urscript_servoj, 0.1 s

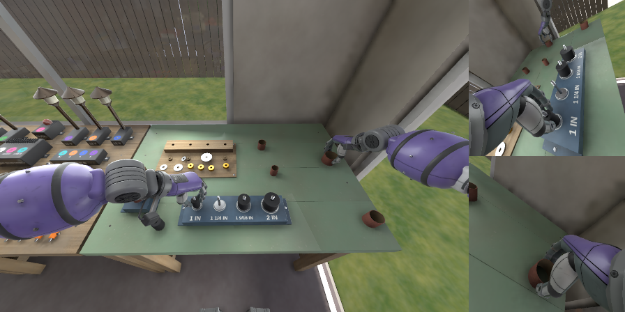R joints 81 59 -75 70 70 -36 16, 594 -413 35, 0 0 -100, 100 0 0, 47, tips 15 17 124, 24 78 125, 6 79 125, -10 42 56. L joints 75 65 -80 130 49 -47 22, 377 124 68, 0 0 -100, -64 77 0, 18, tips 15 -29 124, 24 -62 125, 7 -63 125, -11 -43 55. Torso joints 463. Base. Head 0 48. Camera 150 0 528, 67 0 -74, 0 -100 0
servoj([1.4084, 1.0365, -1.3167, 1.2173, 1.2132, -0.6306, 0.2779]) # right
rq_move(131) # right
set_thumb([0.015, 0.017, 0.124]) # right
set_index([0.024, 0.078, 0.125]) # right
set_middle([0.006, 0.079, 0.125]) # right
set_ring([-0.010, 0.042, 0.056]) # right
servoj([1.3106, 1.1302, -1.4043, 2.2738, 0.8590, -0.8139, 0.3831]) # left
rq_move(207) # left
set_thumb([0.015, -0.029, 0.124]) # left
set_index([0.024, -0.062, 0.125]) # left
set_middle([0.007, -0.063, 0.125]) # left
set_ring([-0.011, -0.043, 0.055]) # left
set_torso([0.463])
set_base([0.000, 0.000, 0.0000])
set_head([-0.0009, 0.8371])

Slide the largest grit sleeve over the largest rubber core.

rq_move(171) # right
set_thumb([0.015, 0.028, 0.123]) # right
set_index([0.023, 0.073, 0.125]) # right
set_middle([0.006, 0.071, 0.124]) # right
servoj([1.3079, 1.1293, -1.4051, 2.2717, 0.8558, -0.8114, 0.3831]) # left
rq_move(247) # left
set_thumb([0.016, -0.041, 0.121]) # left
set_index([0.023, -0.055, 0.124]) # left
set_middle([0.006, -0.058, 0.123]) # left
set_base([0.000, 0.000, -0.0001])
